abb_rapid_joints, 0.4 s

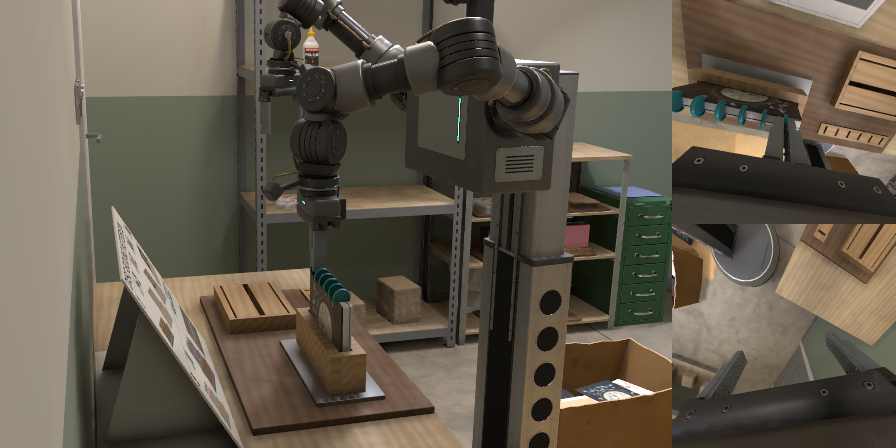R joints 137 32 -114 122 -72 35 -127, 431 -219 336, 0 0 -100, 82 57 0, 110. L joints 114 38 -124 93 -70 18 -44, 557 348 177, 0 0 -100, -10 -99 0, 4. Torso joints 779. Base. Camera 1042 1605 578, -37 -90 -24, -93 38 1
T_ROB_R: MoveAbsJ [136.8,31.5,-113.5,121.8,-71.6,34.5,-127.2], vmax, fine, tool0;
T_ROB_R: g_MoveTo 110.0;
T_ROB_L: MoveAbsJ [113.9,38.2,-124.3,93.0,-70.2,17.8,-43.7], vmax, fine, tool0;
T_ROB_L: g_MoveTo 3.9;
Set_torso [778.8];
Set_base [0.0,0.0,0.0];

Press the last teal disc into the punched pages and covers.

T_ROB_R: MoveAbsJ [136.8,31.5,-113.5,121.7,-71.6,34.6,-127.3], vmax, fine, tool0;
T_ROB_L: MoveAbsJ [113.4,38.3,-124.2,93.0,-69.9,17.3,-43.6], vmax, fine, tool0;
T_ROB_L: g_MoveTo 0.0;
Set_base [-0.1,0.0,0.0];
